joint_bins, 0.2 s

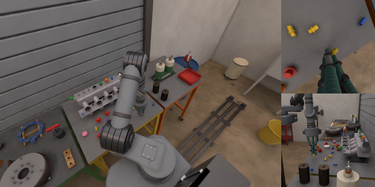R joints -30 82 52 122 -59 -1 -3, 408 -192 892, 8 -9 -99, 18 -98 10, 15. Torso joints 886. Base. Camera 2 122 1717, 52 -40 -76, -61 -79 0

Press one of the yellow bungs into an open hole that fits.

128 139 116 141 145 98 145 0 128 128 128 128
